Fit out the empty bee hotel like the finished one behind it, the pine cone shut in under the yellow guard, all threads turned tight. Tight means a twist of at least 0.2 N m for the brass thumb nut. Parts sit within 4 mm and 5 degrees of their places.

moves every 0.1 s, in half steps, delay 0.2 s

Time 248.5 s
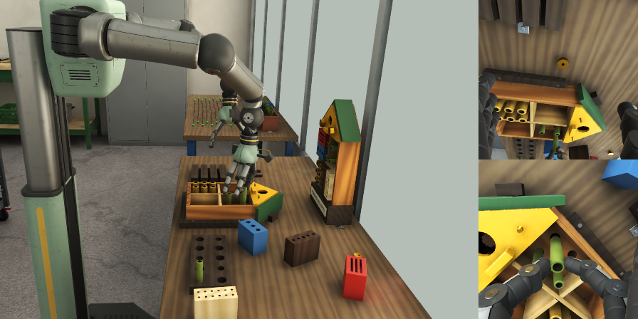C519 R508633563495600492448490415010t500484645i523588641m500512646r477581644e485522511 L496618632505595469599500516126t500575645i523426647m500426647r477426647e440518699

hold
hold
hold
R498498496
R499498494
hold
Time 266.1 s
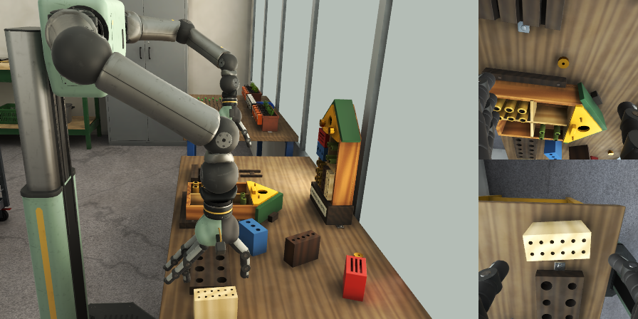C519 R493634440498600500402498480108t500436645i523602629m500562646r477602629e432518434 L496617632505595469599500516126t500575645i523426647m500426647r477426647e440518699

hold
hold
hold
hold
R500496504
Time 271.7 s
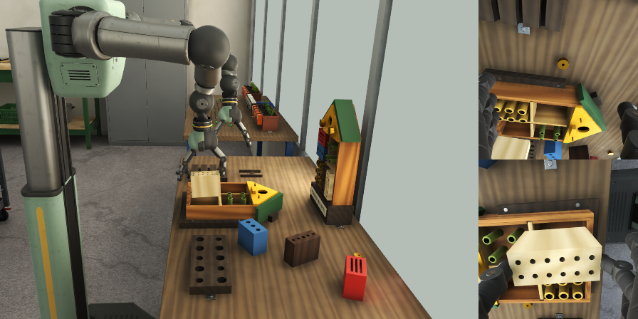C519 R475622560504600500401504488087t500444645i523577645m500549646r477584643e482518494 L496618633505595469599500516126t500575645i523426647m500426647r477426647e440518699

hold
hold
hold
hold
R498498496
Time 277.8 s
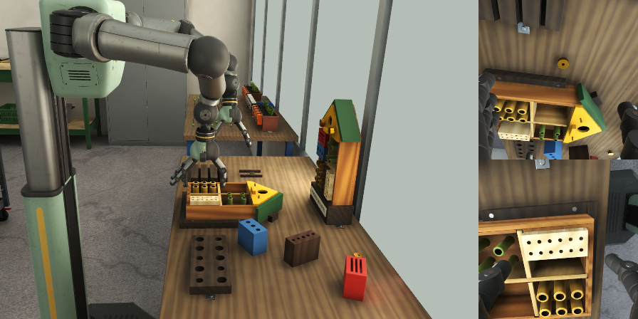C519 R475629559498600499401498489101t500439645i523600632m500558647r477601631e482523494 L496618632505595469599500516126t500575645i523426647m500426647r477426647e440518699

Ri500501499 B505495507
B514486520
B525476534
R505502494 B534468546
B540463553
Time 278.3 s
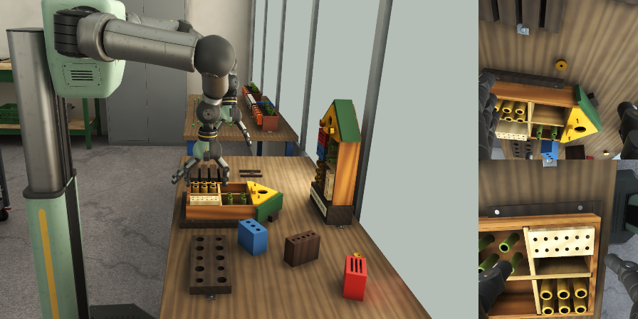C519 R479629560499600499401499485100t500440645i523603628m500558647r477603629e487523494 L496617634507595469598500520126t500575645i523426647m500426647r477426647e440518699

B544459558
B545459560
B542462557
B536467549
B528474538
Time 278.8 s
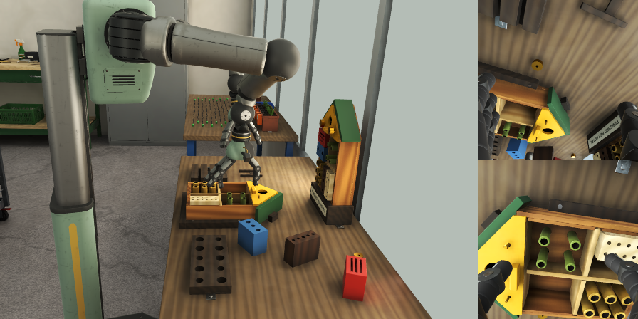C519 R506629564498600499406498465100t500440645i523603629m500558647r477603629e524523502 L508618640512595471592500540126t500575645i523426647m500426647r477426647e438518693

B519483526
B508493511
hold
hold
hold
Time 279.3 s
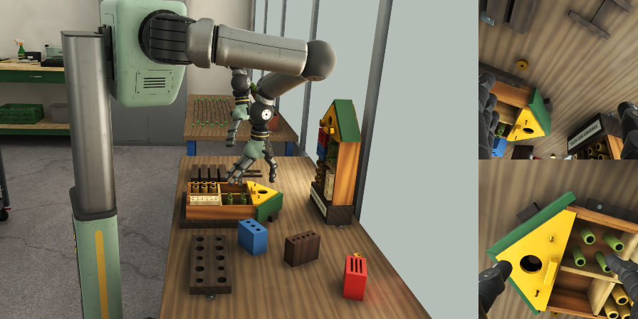C519 R518629569498600499410498456100t500440645i523603629m500558647r477603629e546523510 L512618645515595473587500549126t500575645i523426647m500426647r477426647e436518689

hold
hold
hold
hold
hold
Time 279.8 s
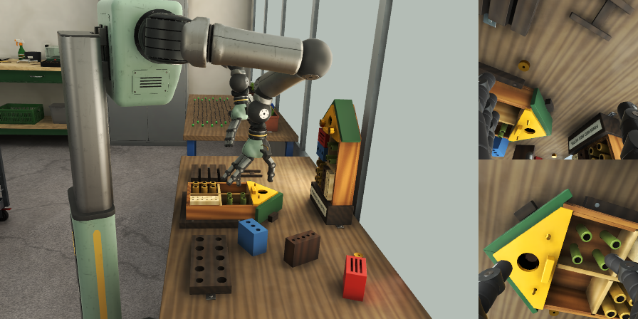C519 R517629569499600498410498456100t500440645i523603629m500558647r477603629e545523510 L511618645515595473587500549126t500575645i523426647m500426647r477426647e436518689

hold
R506498485t500499500m500502500 L489498491500506500500
R518500466500498500500t500496500m500504500 L478498479500514500500
R531500439 L464498466500524500500
R541498418500496500500 L453496456500532500500
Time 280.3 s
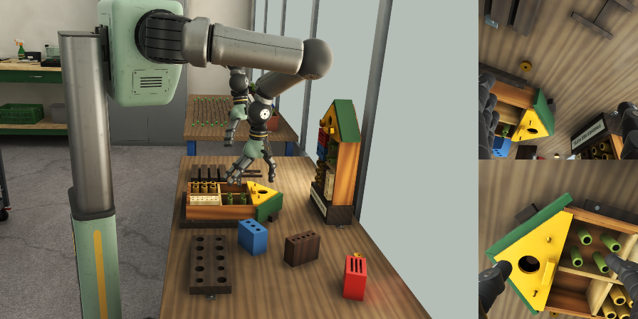C519 R518629567499600498410498456102t500440645i523603629m500559647r477603629e546523509 L509618644514595472589500546126t500575645i523426647m500426647r477426647e436518689

R547496407t500499500 L447496454500534500500
R547498403502496500500e492480394 L449498456500532498500
R549498405502496500500 L463498470500522500500
R549498407500496498500 L480498484500512500500
R549498407498496498500 L493498493500506500500
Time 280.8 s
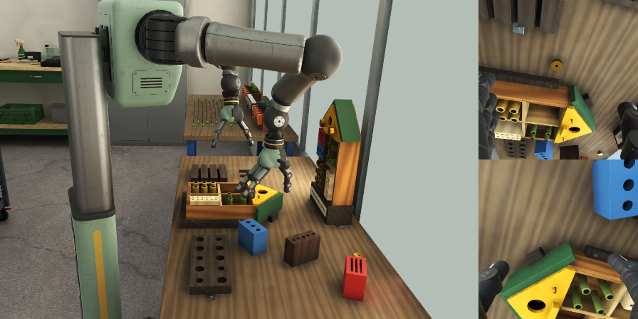C519 R530629544499600499412498453108t500436645i523603629m500562647r477603629e545520485 L497618634507595469598499520126t500575645i523426647m500426647r477426647e433518690

R551498405500496500500
R551498405500496500500
R549500403500496500500e462486425
R544508410500494500500e465494440
R541516420e466512448
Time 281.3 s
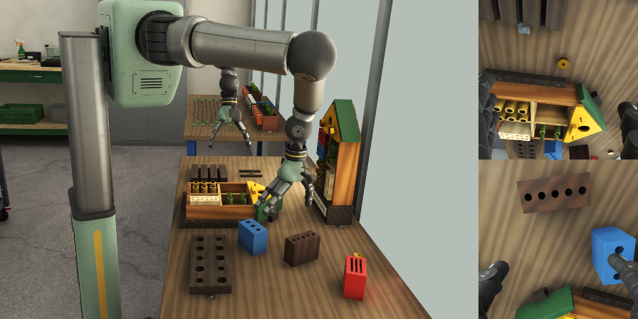C519 R543629519499600499414498449108t500436645i523603629m500562647r477603629e536517459 L495617633506595469599499516126t500575645i523426647m500426647r477426647e433518690

R524530450498496498500e483522476
R508538481e500522502
R500526500
hold
hold
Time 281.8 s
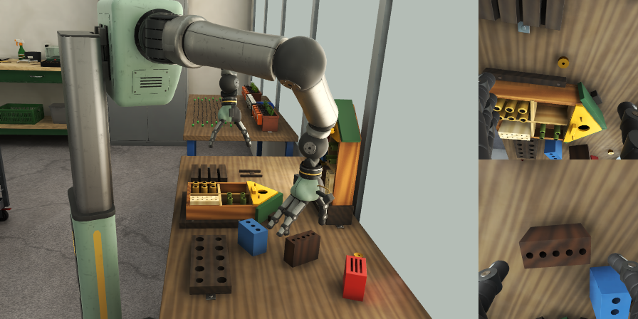C519 R550636505499600499416498446108t500436645i523603629m500562647r477603629e529519449 L496617632506595469599499516126t500575645i523426647m500426647r477426647e434518690

hold
hold
hold
R498498502
hold
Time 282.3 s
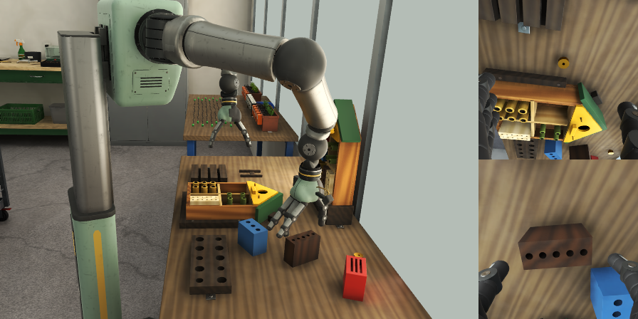C519 R550636505499600498416499446108t500436645i523603629m500562647r477603629e529520449 L495617632506595469599499516126t500575645i523426647m500426647r477426647e434518690

hold
hold
R498518504
R497536506502500500500
R498540504 L498500500
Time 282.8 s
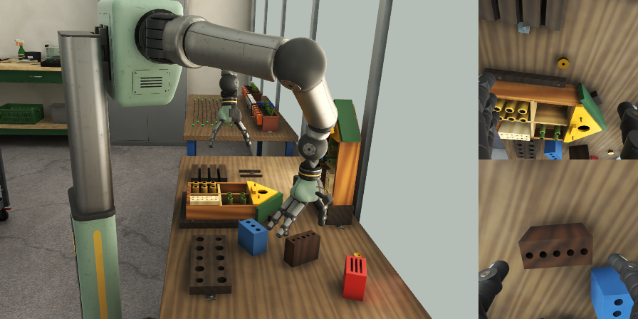C519 R550637505499600498416499446108t500436645i523603629m500562647r477603629e529520449 L496617632506595469599499516126t500575645i523426647m500426647r477426647e434518690

R500532502
R498520500
hold
hold
hold
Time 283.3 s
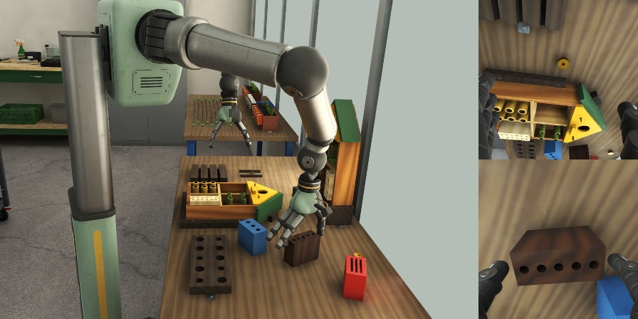C519 R550645506499600499416499446108t500436645i523603629m500562647r477603629e531524452 L496617632505595469599499516126t500575645i523426647m500426647r477426647e434518690

Rt500505500m500497500
R498498500500498500500t500508500m500493500
Rt500511500m500490500
R498498500t500510500m500489500
Rm500495500
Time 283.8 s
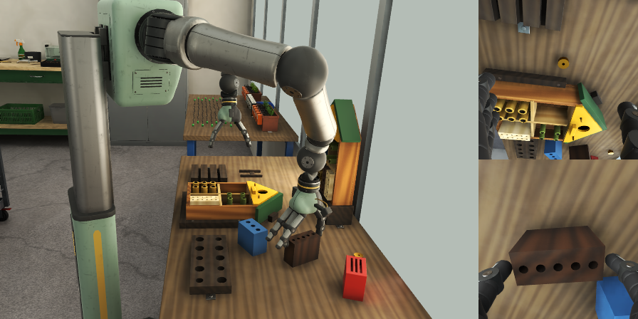C519 R550645506499600499416499446098t500441645i523603629m500557647r477603629e531524452 L496617632506595469599499516126t500575645i523426647m500426647r477426647e434518690

Rt500498501i500499501m500494500
Rt500508502i500496504m500478500r500497503
Rt500519501i500494505m500464496r500494505
Rt500524500i500494505m500463495r500494505
R500494500t500528499i500494505m500461493r500494505
R500474500500502500500t500529498i500494505r500494505
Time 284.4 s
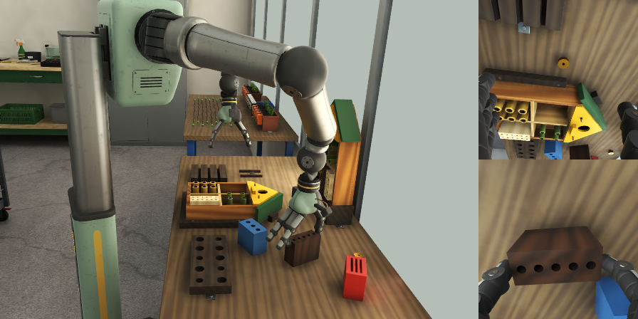C519 R550645506499600499416499446088t500444645i523600632m500550647r477600631e531524452 L495617632506595469599499516126t500575645i523426647m500426647r477426647e434518690

R498448502500506500500i500494505r500494505
R496418502500508500500i500494504r500494504
R489398505500510498500e487458476
R469404525500514498500t500527498i500497502m500460492r500497502
R443424544500514498500i500496502r500496502
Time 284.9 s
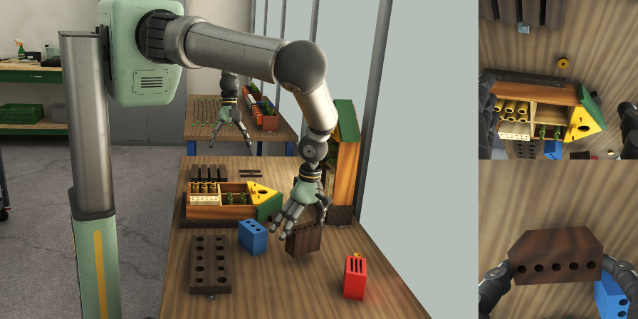C519 R550635506499600499414499449087t500445645i523591639m500550647r477591639e529520448 L496618632505595469599499516126t500575645i523426647m500426647r477426647e434518690

R425456560500512500500
R416478569500512500500
R414490571500512500500i500496502m500460493r500496502
R410492570500512500500i500495502r500495502e547502580
R407492572502512498500e548500596
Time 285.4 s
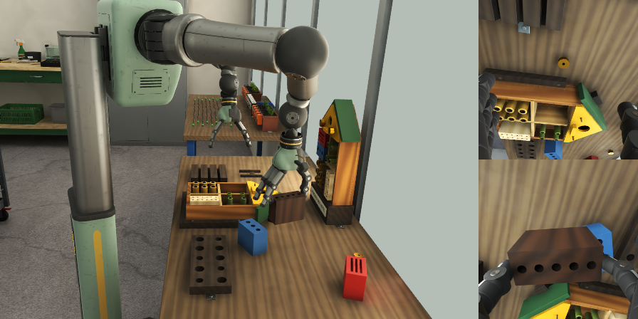C519 R536618518501600500409501459087t500445645i523585642m500550647r477585642e531515451 L495617632506595469599499516126t500575645i523426647m500426647r477426647e434518690

R410490570502512498500i500496502r500496502
R410490570500512500500
R409492572500512500500e533490653
R410492570502512500500e522478663
R410490570500512498500e503470671 Le504498500
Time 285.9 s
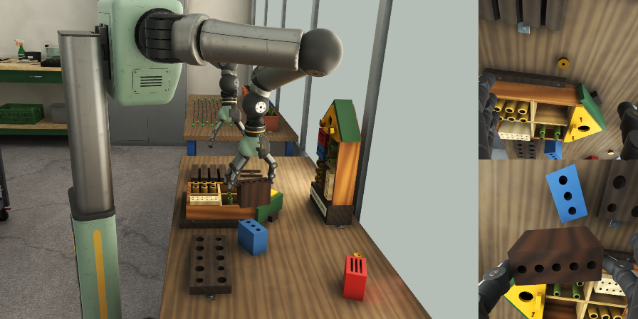C519 R512616538503600501405503469087t500445645i523580644m500550647r477580644e544517479 L495617632506595469599499516126t500575645i523426647m500426647r477426647e434517690

R410490570500512498500e483480671
R407490572500512498500e465482665
R410492568500512500500e449480653 Le506500499
R414494565500512500500e441488634
R434520551502512500500e453520591
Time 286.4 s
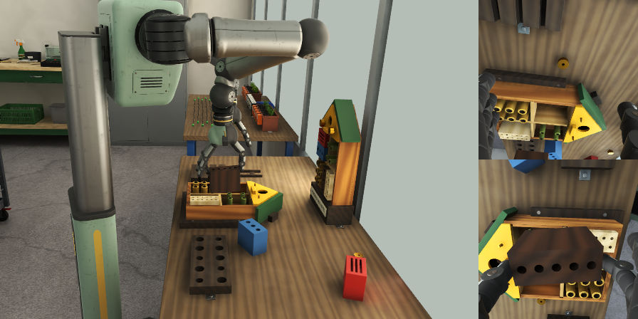C519 R489615558505600501402505480087t500445645i523579645m500550647r477579645e543511525 L495618633506595469599499516126t500575645i523426647m500426647r477426647e434518690

R456550529502510500500
R483554510
R496544500502502500500
R500524496
hold
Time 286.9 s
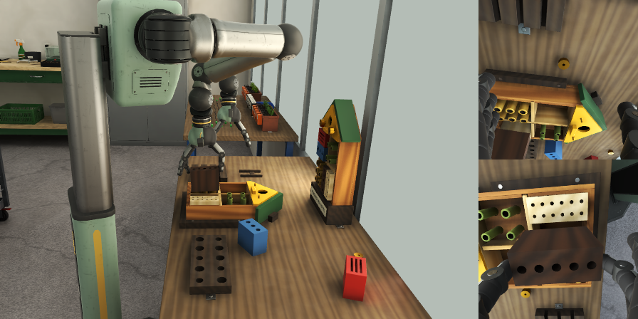C519 R474622570505600501401505489087t500445645i523579645m500550647r477579645e532517549 L495618633506595469599499516126t500575645i523426647m500426647r477426647e434517690

hold
hold
hold
R499500494
R497504490500498500500
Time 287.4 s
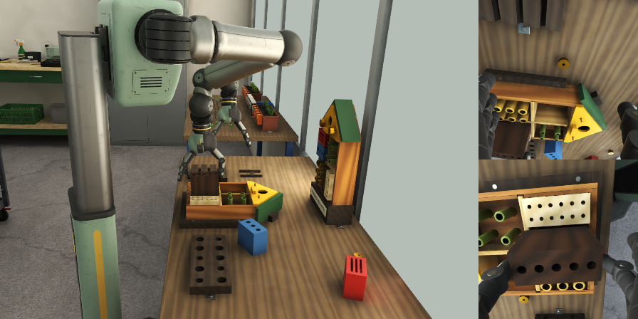C519 R474626570505600501401505489087t500445645i523579645m500550647r477579645e532520549 L495617633506595469599499516126t500575645i523426647m500426647r477426647e434517690

R495506489
R497508494
R496506498
R494502497
R498502498500500504500
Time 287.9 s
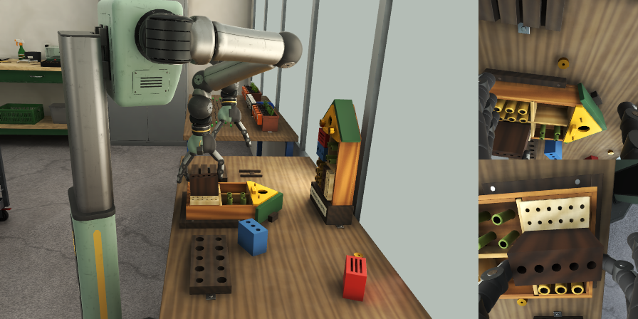C519 R474627569505600501401505488087t500445645i523579645m500550647r477579645e532521548 L495618633506595469599499516126t500575645i523426647m500426647r477426647e434517690

R504504498499500508500
R506506497499500510500
R504508496
R500508498
R498508498
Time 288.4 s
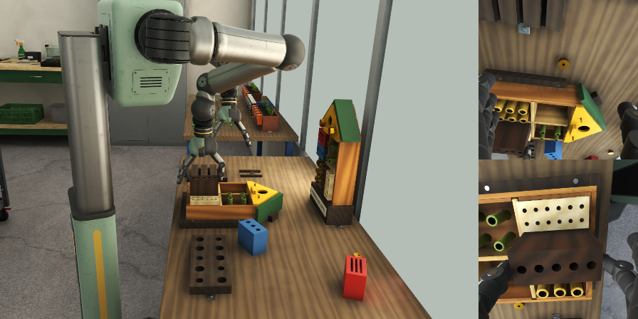C519 R474629569501600500401501488087t500445645i523579645m500550647r477579645e534523544 L495618633506595469599499516126t500575645i523426647m500426647r477426647e434517690

R498510498
R500510498
R500510498
R500508496
R498508496
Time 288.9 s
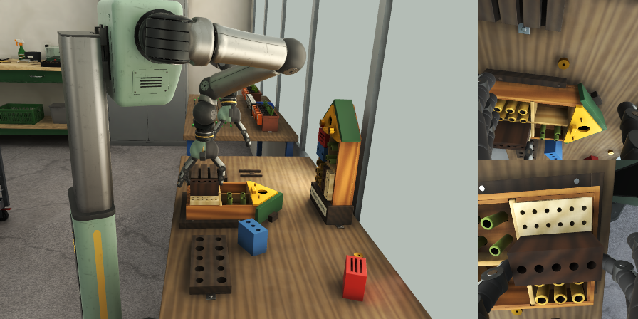C519 R474632569500600500401500488087t500445645i523579645m500550647r477579645e535525544 L495618633506595469599499516126t500575645i523426647m500426647r477426647e434517690

R498510498
R498510498
R498508498
R498508498
R500510498
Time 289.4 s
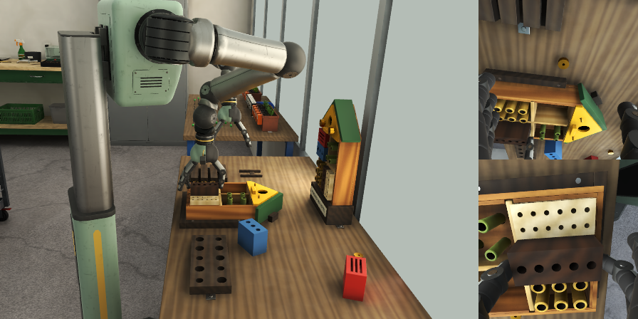C519 R474635569500600500401500488087t500445645i523579645m500550647r477579645e534528543 L495618633506595469599499516126t500575645i523426647m500426647r477426647e434517690

R500510498
R498510496
R498510496
R498508498
R498508498
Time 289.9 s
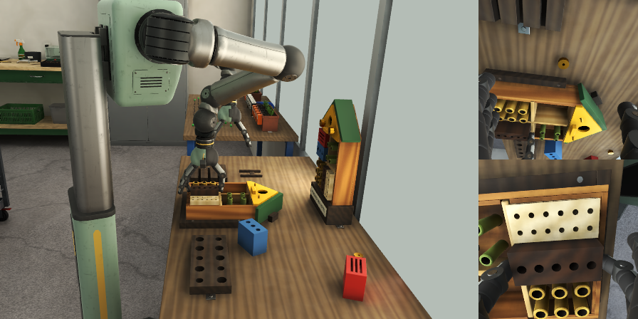C519 R474638569500600500401500488087t500445645i523579645m500550647r477579645e534530543 L495618633506595469599499516126t500575645i523426647m500426647r477426647e434517690

R498510498
R500510498
R500508498
R498506496
hold
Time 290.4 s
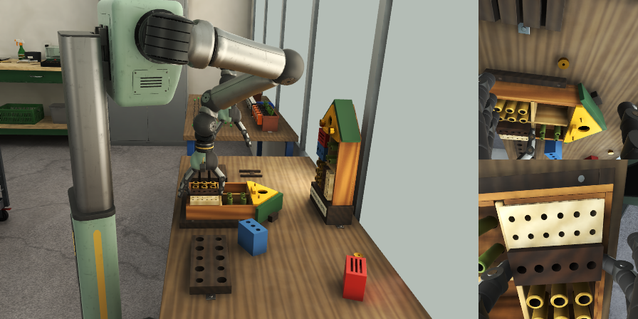C519 R474641569500600500401500488087t500445645i523579645m500550647r477579645e534532543 L495618633506595469599499516126t500575645i523426647m500426647r477426647e434517690

hold
Li500499499r500499500
Li500494497r500494497
Li500486493r500486493
Li500481490r500477486
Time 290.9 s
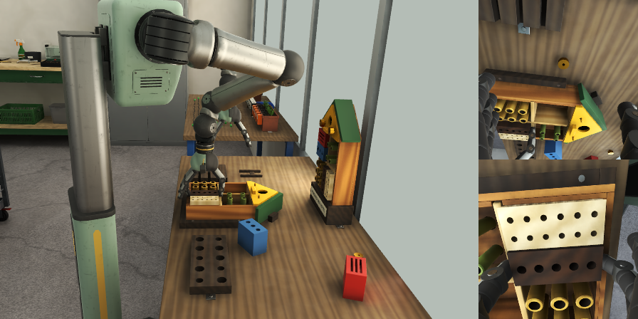C519 R474642569499600500401499488087t500445645i523579645m500550647r477579645e534533542 L495618633506595469599499516126t500575645i523426647m500426647r477425647e434517690

Li500483490r500482489
Li500487491r500487491
Li500490492r500492493
Li500493494
hold
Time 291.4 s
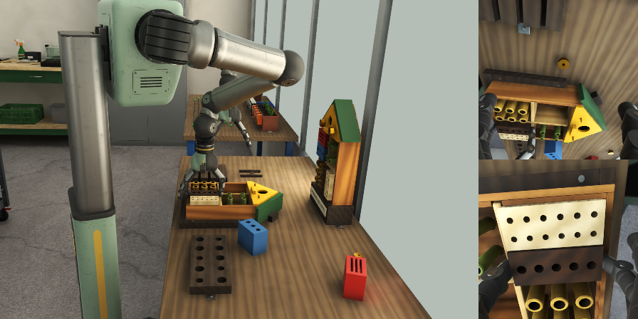C519 R474642569499600500401499488087t500445645i523579645m500550647r477579645e534533542 L495618633506595469599499516126t500576645i523403634m500426647r477402633e434517690

R498498498500500500500
Lr500499500
hold
hold
R500500498t500520500i500499500m500469497r500499500 Lt500498500m500502500
Rt500507500m500489500 L498498498500498500500t500494500m500506500
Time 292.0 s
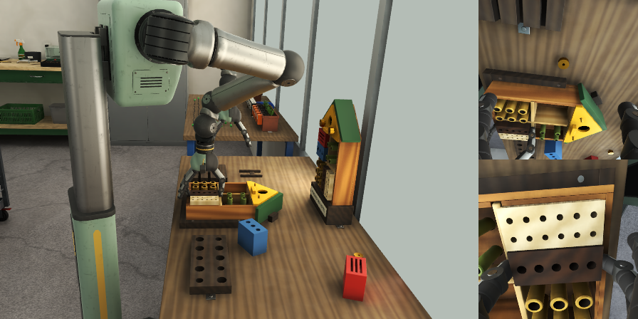C519 R474642569499600500401499488087t500445645i523579645m500550647r477579645e534533542 L495618633506595469599499516126t500576645i523398629m500426647r477397629e434517690

Rt500499500i500501500m500501500r500501500 Lt500491500m500509500
R500500498500498498500i500501500r500501500 Lt500490500m500510499
R498500498m500501500 Lt500490500m500510499
Rt500500501 Lt500491500m500510500
Rt500498501m500502501 Lt500493500m500510500
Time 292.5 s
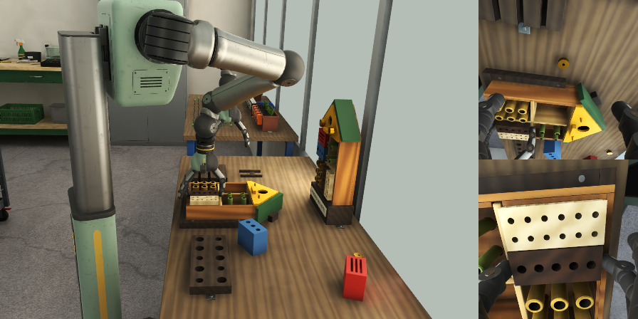C519 R474642569499600500401499488091t500443645i523579645m500552647r477579645e534533542 L495617633506595469599499517114t500567645i523398629m500435647r477398629e434517690

R498496496m500503501 L501498494t500494500m500511500
R500480496t500498500 L506502481504500500500t500494500m500511500
R500458498502502500500i500508496m500503500r500508496 L514506465508498503500t500493500m500511500
R498432498506500501500i500514492m500504499r500514492 L522522448515496506500t500492499m500512500
R503412494508498501500i500517489r500514492 L525540440521494506500t500492499m500512500
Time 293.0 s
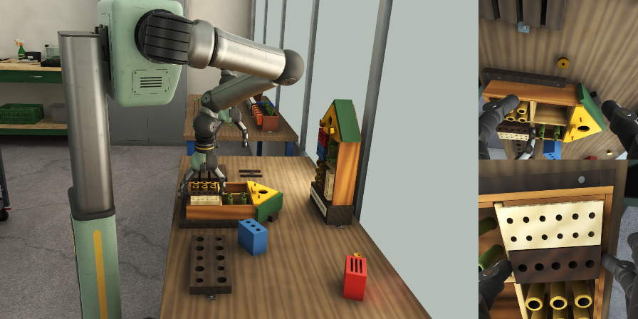C519 R474641569500600500401500488096t500440646i523579645m500555647r477579645e534532543 L496618631506595470599499517088t500557646i523398629m500451647r477398629e435517690

R522410484510496501500i500514490r500512492 L517564456521494506500t500491500m500512500
R541418474512496501500i500510492r500509493 L506584479521494508500t500491500m500512500
R565444463514496502500i500507495e548442381 L499592492521494508500t500491500m500505500e566548449
R582470455512494501500r500504497 L498586496519494506500t500491500m500505500e556544452
R590484448512496501500i500502498r500504496 L500568496516496504500t500491500
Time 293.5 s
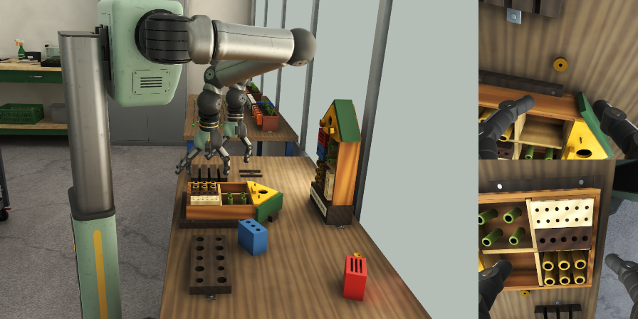C519 R479620566499600508401500486101t500439646i523598633m500559646r477597634e540516533 L500632621500599486598503522060t500546645i523398629m500468647r477398629e456525679

R591490442512496501500 L498546496510498503500t500489500
R586494435512496501500i500502498r500503497 L498520498506498503500t500499500m500502500
R575498428510496501500i500504497 Lt500494499i500502502m500511497r500501501
R564502419510496501500r500502499e448504319 Lt500498500i500499500m500501500r500500499
R552506411512496501500i500502498e424514320 Lt500495500m500498500
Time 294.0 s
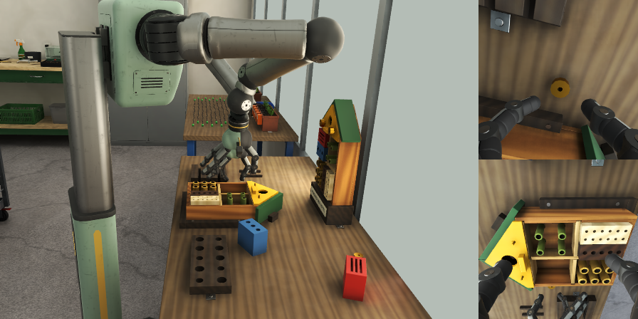C519 R503615552496598519402500482101t500440645i523600632m500559646r477601630e545510486 L500648620496600498597504526043t500534645i523398629m500473647r477398629e466533670

R537512408512496501500e404532332 L498500500t500499500m500497501r500499499e500504500
R522516412510496501500e395542357 Lt500496500m500497500e500506500
R512510433506496501500e420526408 Lr500497498
R502506460502498500500 Lr500497497
R500502486 Lr500498498
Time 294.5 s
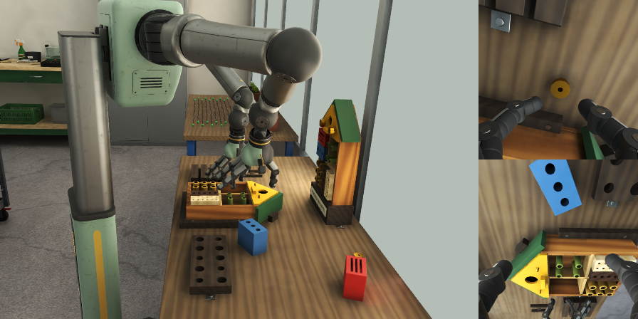C519 R515617529494596528402500478101t500440645i523603629m500559646r477603629e523516441 L500648620496600499597504526038t500531645i523398630m500475646r477400632e466534670

R498500500500500500500
hold
hold
R496498498t500498499m500502500 L496518500500500498500
Rt500495499m500505500 L498540502
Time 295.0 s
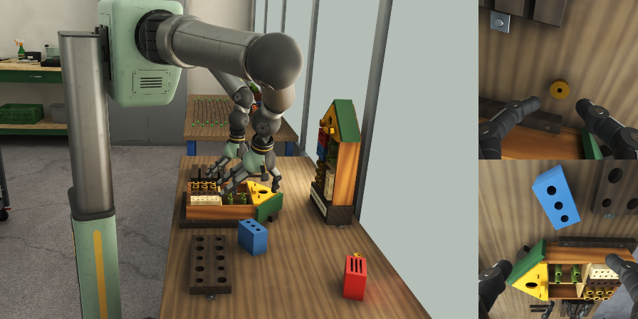C519 R515619524493595529403500477101t500440645i523603629m500559646r477603629e516518435 L500648621496600498597504526037t500528645i523398630m500473646r477398629e466534670

Rt500491500m500508500 L498546502
Rt500489500m500510500 L498540502
Rt500491501m500511500 L498524502
hold
Rt500496500
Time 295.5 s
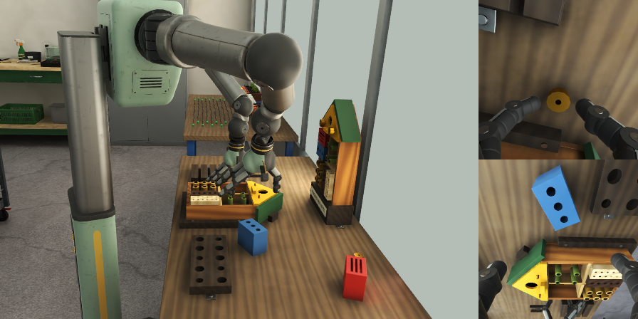C519 R515618524493595529403500477117t500432645i523603629m500567647r477603629e516518434 L500657621496600499597504526037t500528645i523398630m500473646r477398629e466539667

hold
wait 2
L498500502
hold
hold
L498498502
